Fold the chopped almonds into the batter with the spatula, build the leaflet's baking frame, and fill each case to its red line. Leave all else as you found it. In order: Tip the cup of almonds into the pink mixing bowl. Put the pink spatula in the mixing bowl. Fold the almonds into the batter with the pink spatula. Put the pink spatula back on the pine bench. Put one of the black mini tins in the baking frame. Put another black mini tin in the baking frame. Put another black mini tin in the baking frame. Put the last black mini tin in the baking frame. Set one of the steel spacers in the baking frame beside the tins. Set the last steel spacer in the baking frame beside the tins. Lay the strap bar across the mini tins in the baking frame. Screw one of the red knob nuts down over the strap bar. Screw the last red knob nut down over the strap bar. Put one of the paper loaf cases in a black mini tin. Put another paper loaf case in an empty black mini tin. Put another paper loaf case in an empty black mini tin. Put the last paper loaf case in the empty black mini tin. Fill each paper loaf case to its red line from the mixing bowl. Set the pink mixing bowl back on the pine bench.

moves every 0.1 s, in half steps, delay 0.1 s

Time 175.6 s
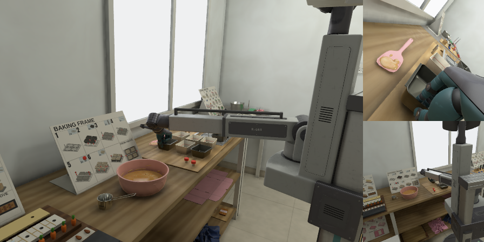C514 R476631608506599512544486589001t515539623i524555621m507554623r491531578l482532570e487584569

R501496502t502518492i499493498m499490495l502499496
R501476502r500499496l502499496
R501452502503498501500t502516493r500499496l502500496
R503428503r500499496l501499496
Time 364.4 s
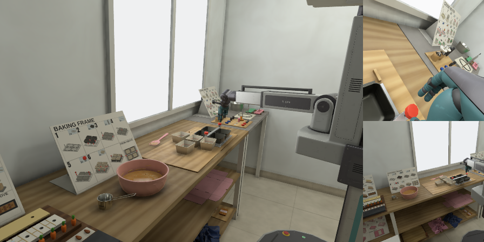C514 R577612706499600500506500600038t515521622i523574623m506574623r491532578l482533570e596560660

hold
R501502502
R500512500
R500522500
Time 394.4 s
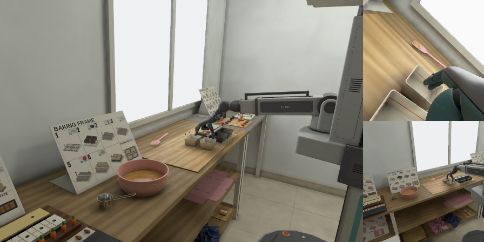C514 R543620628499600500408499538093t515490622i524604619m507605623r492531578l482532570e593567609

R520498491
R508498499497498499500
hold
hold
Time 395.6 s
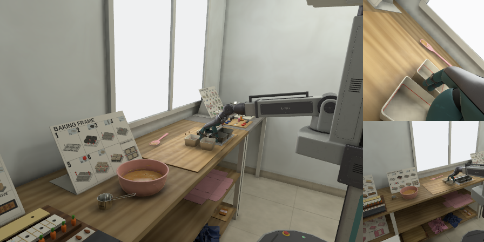C514 R547625626500600501406500535090t515496623i524600620m506601623r491531578l481532571e596571608

R501502502
hold
hold
hold
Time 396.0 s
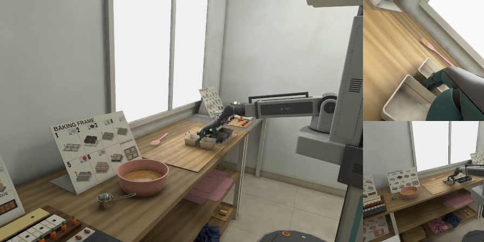C514 R547627626500600501406500535092t515494622i524600620m506602623r491531578l481532571e596572608

Rt500501500i500484503
Rt500504500i500480503m500496500
hold
Rt500499500i500496501
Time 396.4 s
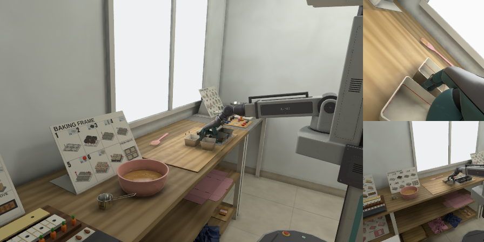C514 R547627626500600501406500535085t515494622i524588623m506600623r491531578l481532571e596572608

Rm500496499
hold
Ri499500500m500496500
Rm500494500
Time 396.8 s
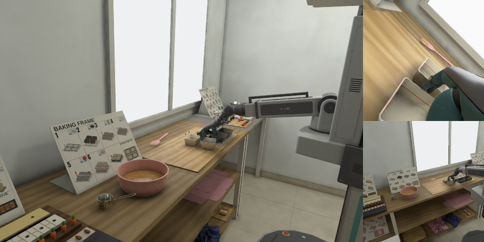C514 R547627626500600501406500535084t515493622i524588623m506595623r491531578l481532571e596572608

hold
Rm500495500
Rm500495500
Rm500495500
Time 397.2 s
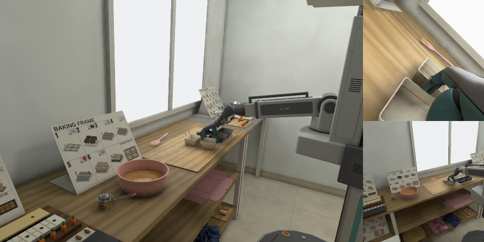C514 R547627626500600501406500535081t515493622i524588623m506589623r491531578l481532571e596572608

Rm500495500
Rt500503501i500497500m500499500r500500499l501500500
R501496502t500505501m500499500r501499496l501500497
R499480503t500506501l502499496
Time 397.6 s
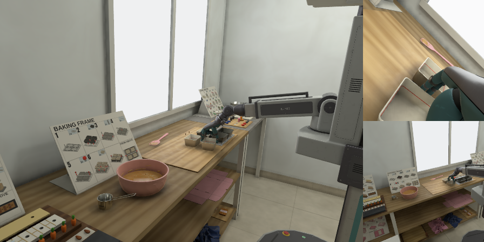C514 R547627626500600501406500535080t515492622i524588623m506587623r491531578l481532571e596572608

R499458503r500499496
R500434500m500498500r500499496l501499497
R502418504
R512414521500502500500r500499496l501500498
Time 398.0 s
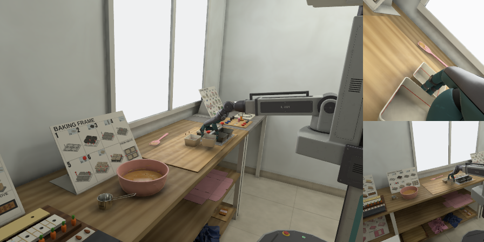C514 R547618626500600501406500535079t515494622i524588623m506588623r492530574l483531566e596565608

R525422541498504501500
R543452566498508501500
R553482583500510500500
R559498592500512500500
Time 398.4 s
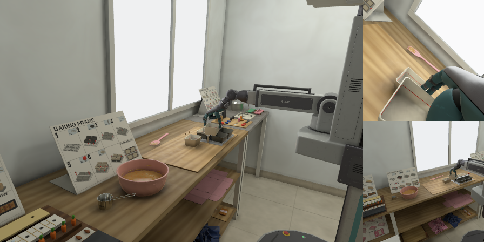C514 R553603636499600500408500539079t515494622i524588623m506588623r492529572l483531564e603552617

R560500593500512500500
R560502593502510499500
R557508586502510499500
R541534561500508500500
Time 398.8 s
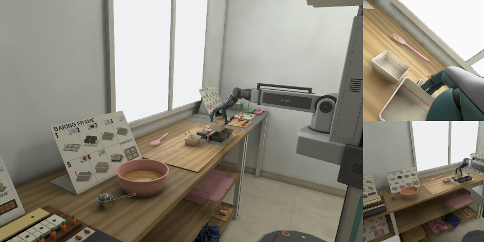C514 R564602653499600500411499546079t515494622i524588623m506588623r492529572l483531564e610552627

R521558532
R506566513501502497500
R500558504
R500542500
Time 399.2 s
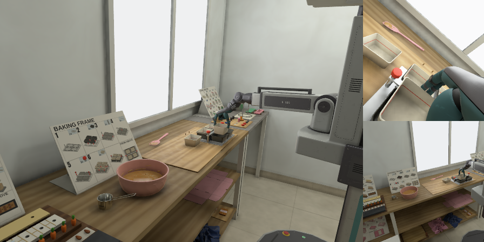C514 R570614662500600500413500549079t515494622i524588623m506588623r492529572l483531564e614563634

R500528500
Rt499502500i500496501r500500498
Ri500495501
hold
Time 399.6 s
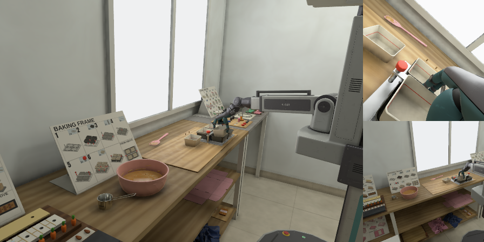C514 R570619662500600500413500549078t515496623i524590622m506587623r492529571l483531564e614565634

R503502501
R501502502501500502500
R499508503503500507500t501502501
R497514503506502513500
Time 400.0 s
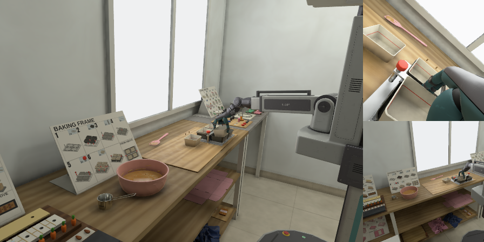C514 R570619662499600501413499549078t514495622i524589623m506586623r492529571l483531564e614566633

R497518503509502516500
R497520503511504519500
R497510503508504514500
R499498503503502507500
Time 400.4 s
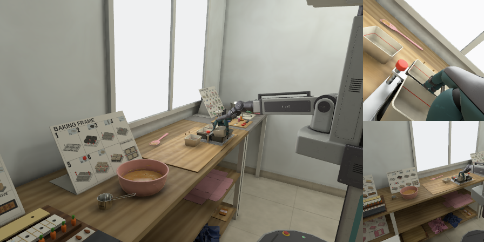C514 R569622662487599507415485551082t514491622i524590623m506587623r492529571l483531564e618572630

R499496503502500504500
R499498503
hold
hold
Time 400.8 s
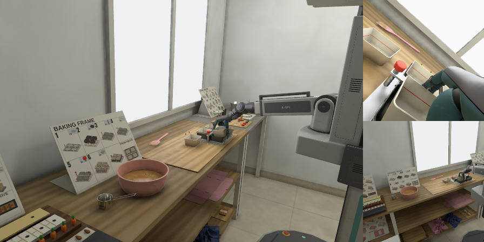C514 R569622662485599509415483550082t514491622i524589623m506587623r492529571l483531564e619572630

hold
Rt501505501i499496501m500499500
R499498503t500502500i500499500m500499500r500500499
R499496503t499500500i500501500m500501500r500500499l500500499
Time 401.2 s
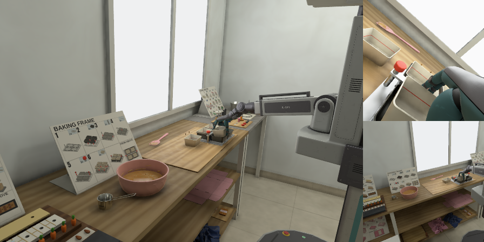C514 R569622662485599509415483550083t515491622i524589623m506587623r492529571l483531564e619572630

R500492500t499500500r499500500l499500500
R498478501t500501500i500501500m500502500r499500500l500500501
R490464498t500501500m500502500r500500501l501500501
R461474483498498496500i500503499m500504500r501500500l501500500
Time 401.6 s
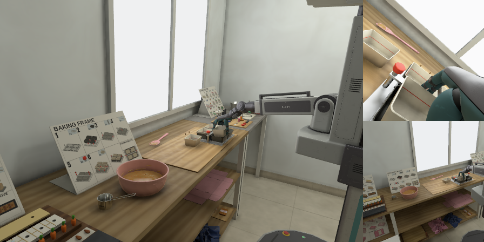C514 R569618662485599509415483550084t514491622i524591623m506588623r491529571l482531564e618568630

R430492466497496493500i500505499m500506500r500500501l501500502
R411504459496494491500t501499500i500507498m500508500r500501503
R408508458495494494500i500508498m500510500l500502504
R408510456495496494500m500508500r500501503l500502504
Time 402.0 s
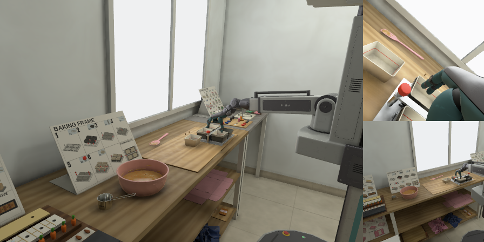C514 R556616656490599507413488549089t514491622i524596622m506594623r492530573l483531565e606566627

R409510456495496494500r499501503
R410508457496494491500l500501502
R414508460496494491500m500501500l500500502
R424508464496496495500t500501500r500500501
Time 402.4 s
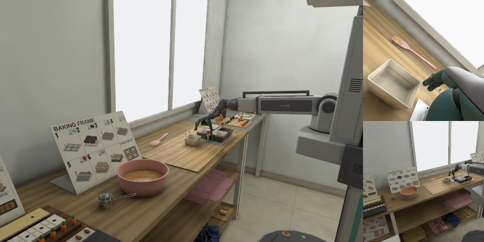C514 R537618646496600503411495546093t515490622i524601620m507601623r491531577l482532568e587566622

R439508473497496497500t500502500
R461504483t500502500l500500501
R479502492497500499500t500502500l500500501
R492500497
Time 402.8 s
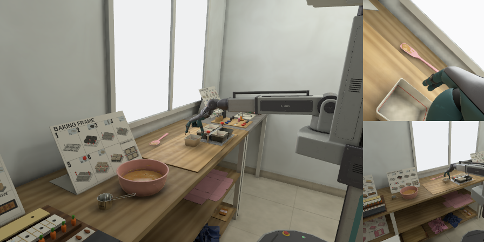C514 R524620640499600501410499544093t515492622i524601620m507602623r491531578l482532570e573567619

hold
hold
hold
R502516504500498500500
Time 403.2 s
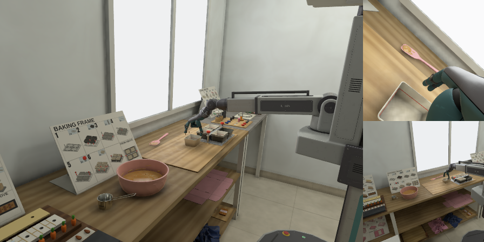C514 R523620639500600500410499544093t515493622i524601620m507602623r491531578l482532570e572567619

R502530504
R502534504
R503526501
R503516501
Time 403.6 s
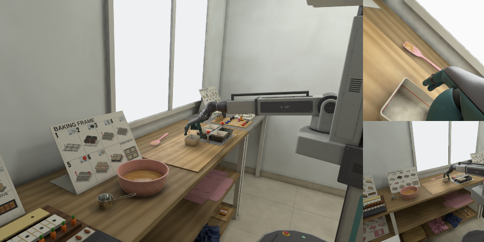C514 R523625639500600500410500543093t515493622i524601620m507602623r491531578l482532570e572572620

hold
hold
hold
Rt500504500i499497501m500497500
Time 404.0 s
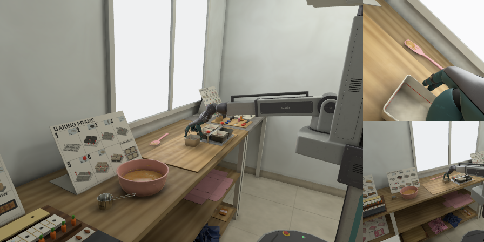C514 R523627639500600500410499543093t515493622i524601620m507602623r491531578l482532570e572573620

Rt500505500i499495501m500496500
Rt500505500m500496500
Rt500505500i500497501m500496500
Rt500505500m500496500
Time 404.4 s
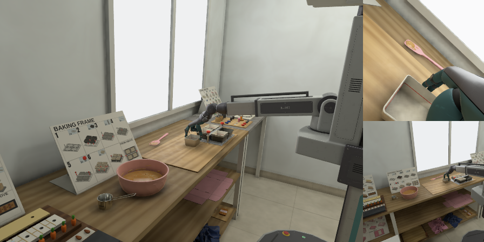C514 R523627639500600500410499543084t515498622i523596621m506598623r491531578l482532570e572573620

Rt500505500i500496501m500496500
Rt499500500i500502500m500496500
Rt500501500i500501500m499500500
Rt500505500i500499500m500499500r500500497l501500499
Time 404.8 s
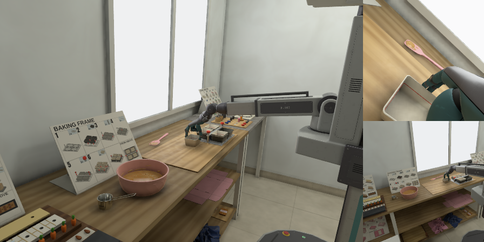C514 R523627639500600500410499543080t515500622i523596621m506595623r491531578l482532570e572573620

Rr500499496l501500497
R499488503m500498500r500499496l501499496
R499468503501500497500m500497500r500499496l501499496
R499444503r500499496
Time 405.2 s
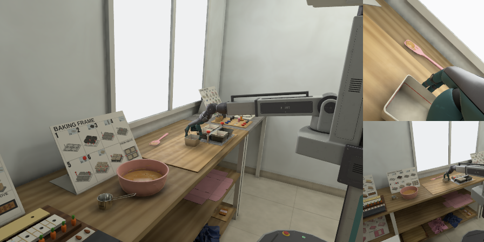C514 R523625639500600501410500543079t515502622i524597621m506595623r491530575l482531567e571570619

R499422503500502500500r500499496l501500498
R511412510
R529414524
R550438543
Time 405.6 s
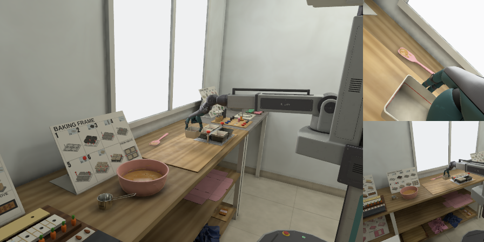C514 R524608641500600501410500544079t515502622i524596621m506595623r492529572l483531564e574555621

R571470560500502500500
R584492569
R587498570500504500500
R587500570
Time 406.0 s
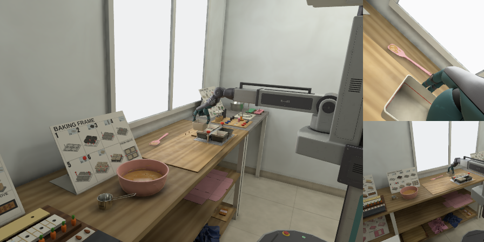C514 R537602651500600501410500545079t515502622i524596621m506595623r492529572l483531564e585552628

R587500570499502498500
R587500570499502498500
R587500570
R587500570500504500500
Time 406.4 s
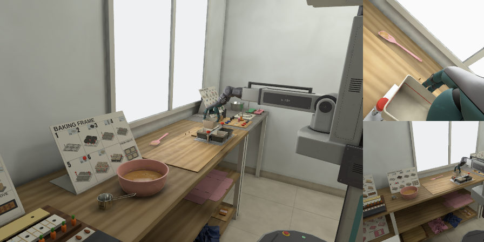C514 R558602667500600500411500546079t515502622i524596621m506595623r492529572l483531564e605552642

R587500570
R586500568
R586502568501502497500
R570518558
